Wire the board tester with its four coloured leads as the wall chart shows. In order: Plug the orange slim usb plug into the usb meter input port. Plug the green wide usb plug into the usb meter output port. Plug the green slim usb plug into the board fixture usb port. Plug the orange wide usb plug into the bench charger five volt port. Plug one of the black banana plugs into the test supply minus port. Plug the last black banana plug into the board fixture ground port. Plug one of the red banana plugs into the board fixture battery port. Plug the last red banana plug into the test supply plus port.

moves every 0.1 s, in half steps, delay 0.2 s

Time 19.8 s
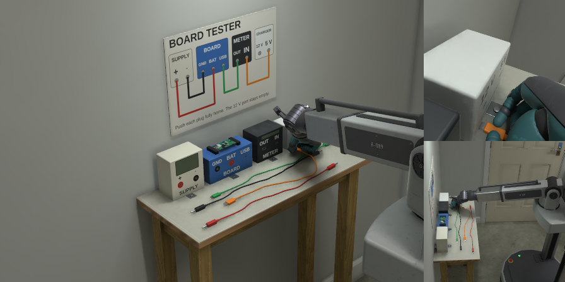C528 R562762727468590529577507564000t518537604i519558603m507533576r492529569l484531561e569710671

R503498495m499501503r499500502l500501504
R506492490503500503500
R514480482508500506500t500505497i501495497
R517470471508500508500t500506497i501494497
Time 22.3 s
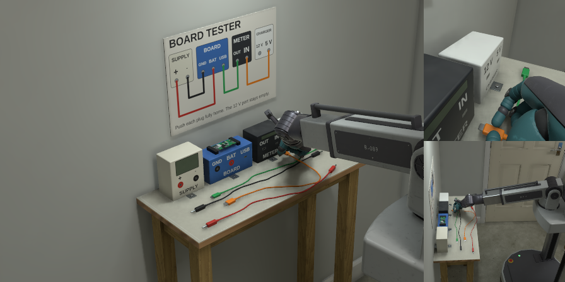C528 R551756713462585537577506564000t517537604i520557604m507533570r492529564l483531557e563707654

R492494515510502506500
R495496512507502504500t503508495m500500499l501500500
R494500510
R494500508
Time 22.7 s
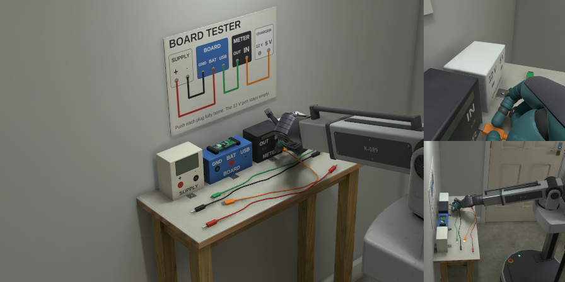C528 R549754716459580544577505563000t517537604i520557604m507533570r492529564l483531557e563708654

Rt502509495i500492495
R495498503t502511494i501490494
R494496502t502512493i502489493
R494494502t501510494i501490494
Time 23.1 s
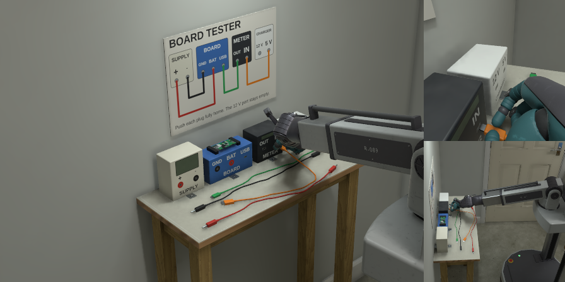C528 R548754717459579545578505563000t519537604i519557604m507533570r493529564l483531557e562708654

R496496501498500499500t502512493i501489493
R496496501495500497500t501511494i502491494
R497498503492500494500t501512492i502489493
R499498502489500490500t501511493i502491494
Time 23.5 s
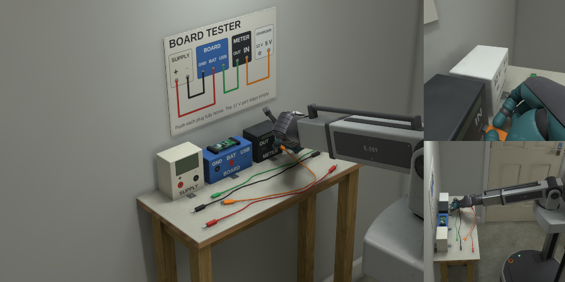C528 R548753717459580545578505562000t519537605i519557604m507533570r493529564l483531557e561706655

R499500504487498489500t501512492i501489492
R499500504487498489500t500513492i499487491
R499500502487500491500t500509495i500491494
R499498502490500494500
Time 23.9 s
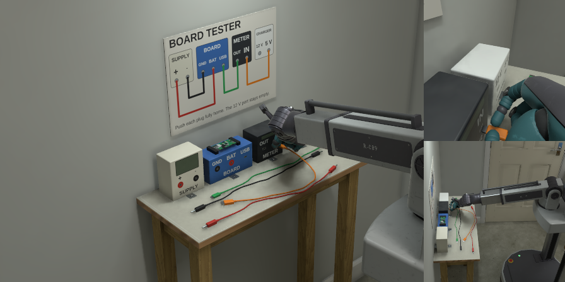C528 R548753717464585538578505562000t519537604i521557604m507533570r493529564l483531557e559704658

R501500502495500497500t501508495i501492495
Ri501492495
hold
hold
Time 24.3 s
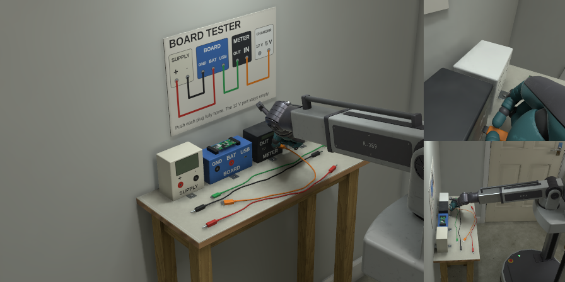C528 R548753717468589533578505562000t518537605i520557604m507533570r493529564l483531557e558703660

hold
hold
R503500497
R511500493
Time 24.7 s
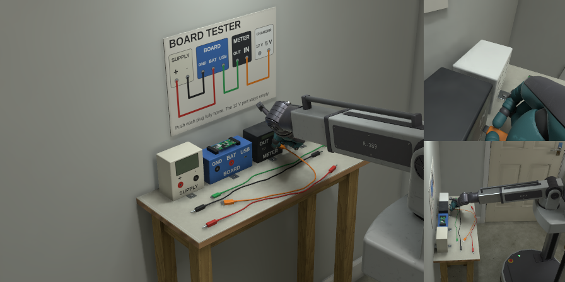C528 R548753717468589533578505562000t518536605i519557603m507533570r493529564l483531557e558703660

R513500488
R515500486
Rt500510493i501493496
hold
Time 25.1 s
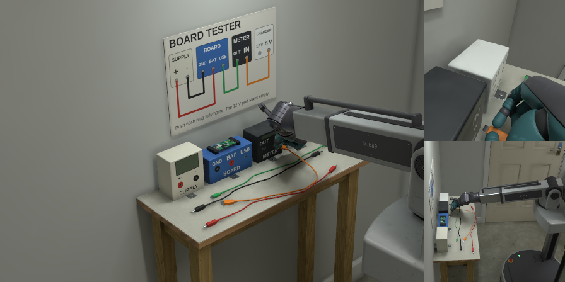C528 R550753715467588533578505562000t518536605i519556603m507532570r493529564l483531557e560702657

hold
hold
R500500500
R505502495t501508494i501495497
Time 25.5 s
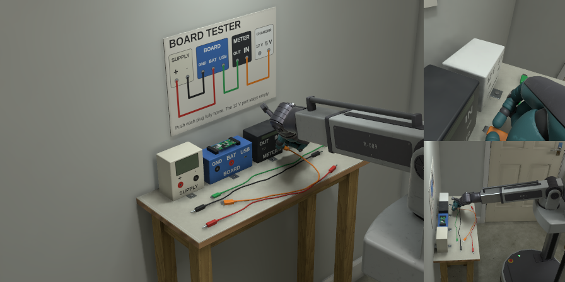C528 R551753714467588533578505562000t517536605i519557603m507532570r493529564l483531557e560702657

R515504486t501507495i501496498
R526508474497500497500t501506496m500500501r499500499l501500501
R536514463492498494500t500505496i500497499m500500502r499500500l501500502
R540520458488498493500m500500503r499500501l501500503
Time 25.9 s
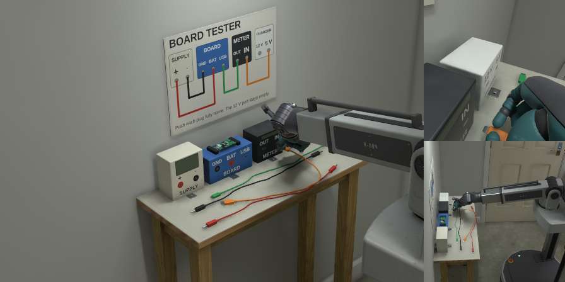C528 R553753712468589533578505562000t517537605i519557604m507533570r493529564l483531557e563703654

R542524456488498493500m500500504r500500502l501500504
R539524460490498494500
R531520469491500496500i501495497
R520516482493500496500i501494497
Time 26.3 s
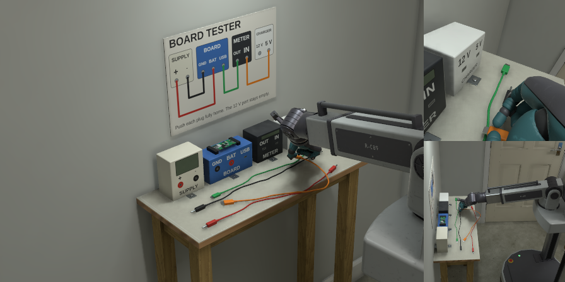C528 R561758703471592526577506563000t517537604i519558605m507532573r492529566l483531559e569704648

R510514491t500504498i501495497m500500499r499500498l501500500
R503516497t500503499m500501501r499500500l501501501
R500516500i501496497m500501502r499500501l501501503
R499512502m500501503
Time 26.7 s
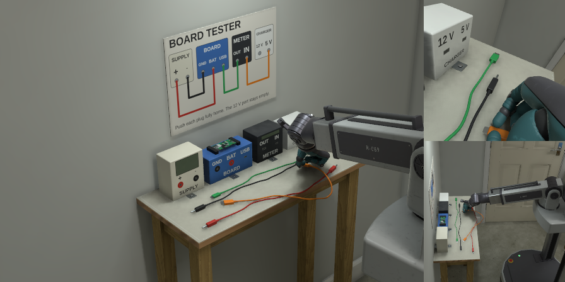C528 R565761699473594523577507563000t517537604i519558605m507532574r492529567l483530559e571706646

Rr500500501
R499508502t500504498r500500499
Rt500505498i500495499r500500498l501500500
Rt501505497m500500498r500500497l501500499
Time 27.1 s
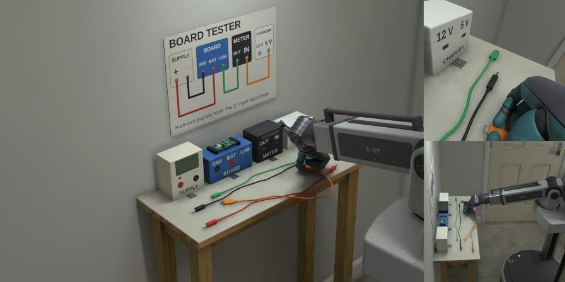C528 R565762699473594523577507563000t517537604i519558603m507533576r492529569l483531561e571707647

R501502502t500503498i500497499m500500499r500500499
R502494499t500500499i501500500m500500501r500500501l500500501
R501488498t500499500i500501500m500500501
hold
Rt500498500i500502500
Rt500495500i499505501m500501503r500501503l500500504
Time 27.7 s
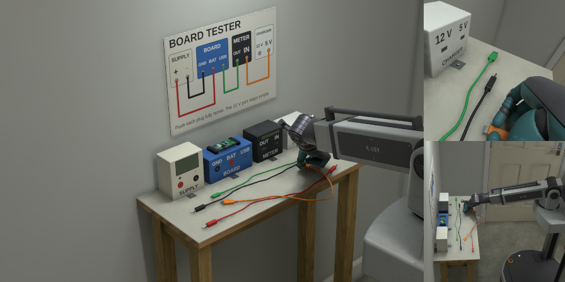C528 R566760698473594523578507563000t517536604i519558603m507533576r492529570l483531561e572705646

R501496502t501494500i499507501l500501506
R502488499i499506501m499502508r499502504l500501506
R501486498m499502507r499501503l500501506
Rm499501505r499501503l500501504
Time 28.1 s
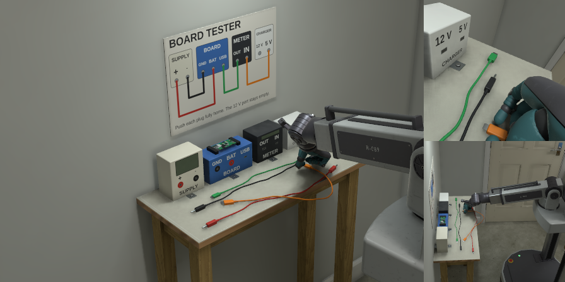C528 R566759698473594523578507563004t517530604i518565604m507534580r492531574l482531566e572704646

R501498502m500501503
Rr500500502l500501502
hold
R502500499497500497500i500499500
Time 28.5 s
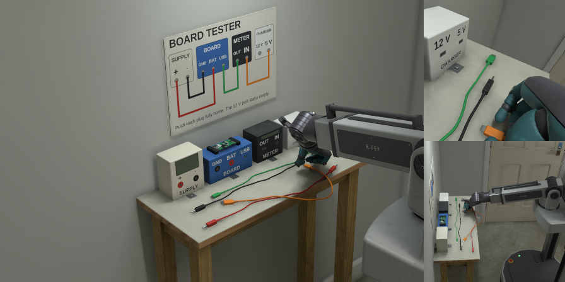C528 R566758698473594523578507563006t518530604i518566605m506536586r491532577l482532570e572703646

R506500498494498491500
R510498497491496488500
R514498496488496487500
R514498496488496487500
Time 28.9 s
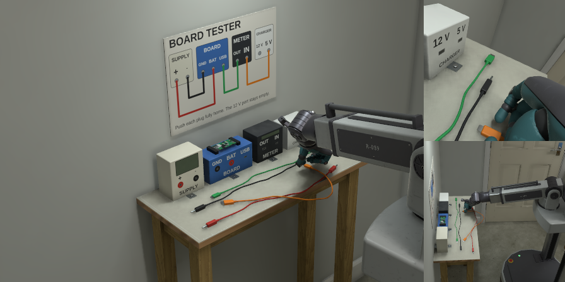C528 R567758697478596519577505564006t518530604i518565605m507536586r491532579l481532570e572703647

R510498497491498488500
R506500498494498491500
hold
hold
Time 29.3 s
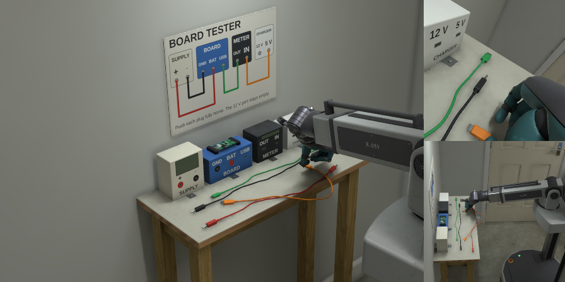C528 R570757696485598512576503565006t518530604i518565605m507536586r491532579l481532570e571701648

hold
R495512503
R493522506
R493524506
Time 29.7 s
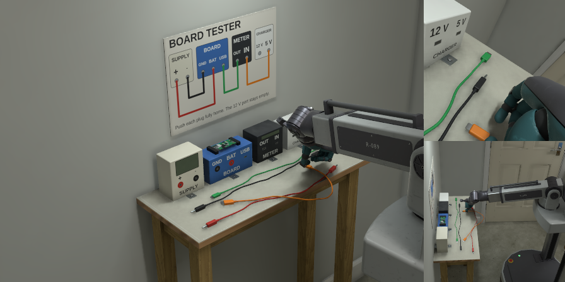C528 R570758696486598511576503565006t518530604i518565605m507536586r491532579l481532570e570702649

R497518503
R498516501
R500514500
R501510502
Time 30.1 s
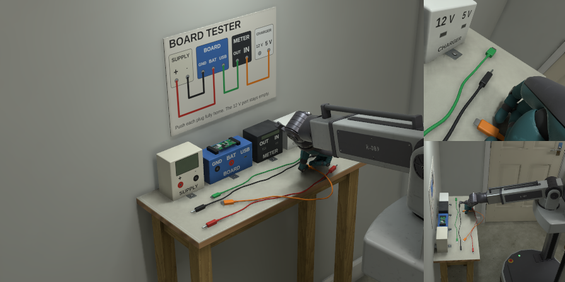C528 R569763696486598511576503565006t518530604i518565605m507536586r491532579l481532570e569706649

hold
Ri499501502
hold
Rt500498500i499504502
R498504501t499495501i498509503
Rt499492502i497514502
Rt499491502i497518502
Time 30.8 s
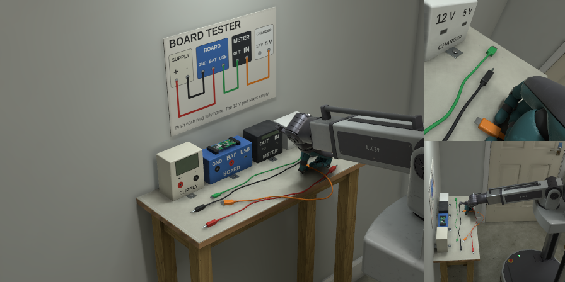C528 R569763697486598512576503565006t518529604i518564604m507536586r491532579l481532570e569706649

Rt499494501i497518501
Rt499495501i497515501
Ri498511501
R501506502
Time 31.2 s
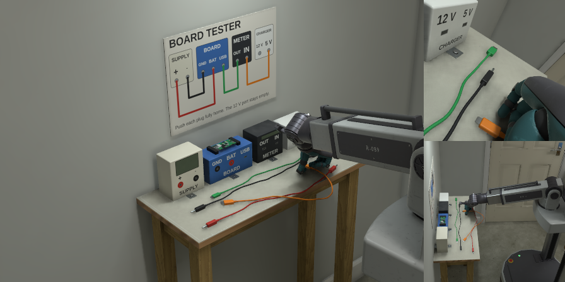C528 R569763696486598512576503565022t517520606i516579604m507536586r491532579l481532570e569706649

Ri499504501
R501504502t500501500i500496501r500500499l501500500
Rt500504499i501491500m500499497r500499496l501500498
R500504500t501507498i502487498m500498496l502499496
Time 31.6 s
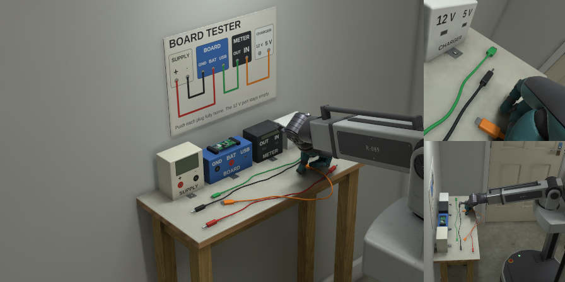C528 R569763697486598512576503565026t516519606i516584605m507536586r491532578l482532570e569706649

R498500501t500507498m500498496r500499496
R498492501t500496501i500500501m500501503r500500502l500501502
R500484500m500501503l500501502
R501488502
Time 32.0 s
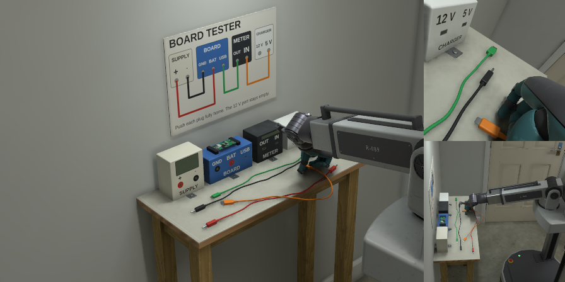C528 R569762696486598511576503565013t517525604i517572603m507534583r491531576l483531567e569705649

Rm500501502l500500502
Ri500501500
hold
R500500500t500501499i500498500
Rt500505498i500494500
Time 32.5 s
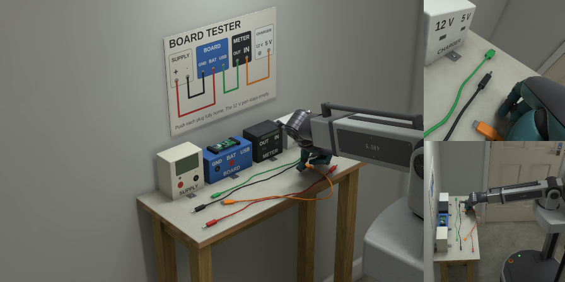C528 R569761696486598511576503565023t517519606i517577605m507536587r491531579l482532570e570704649

Rt501508498i501491500
R499502502t501510499i501495500
Rt501503499i501495500
Rt500501500i500496500
hold
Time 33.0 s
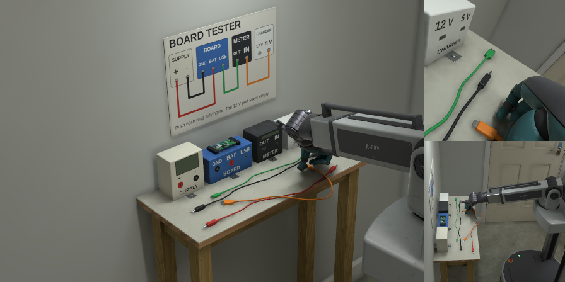C528 R569761696486598511576503565010t518527604i518569605m507536587r491531579l482532570e570704649

Rt500502500i500498500
Rt500500499i500498499r500500499
Rt500505498i501494497m500499497r500500497l501500499
Rt500501500i500500499m499500500r500500499l500501501
Rt500502500i500498500m500500499r500500499l500501500
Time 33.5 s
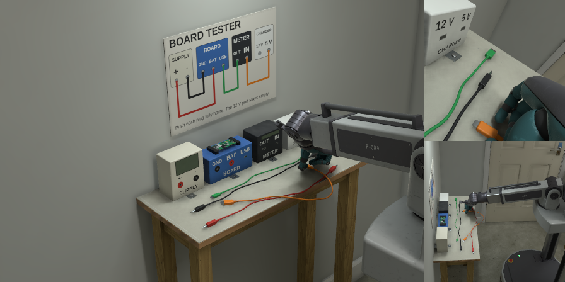C528 R569761696486598511576503565007t518528604i518565605m507536587r491531578l482532570e570704649

Rt500500501i499503502m500501501r500500501l500500501
hold
R500502500
R500506500i500501500
R501510502
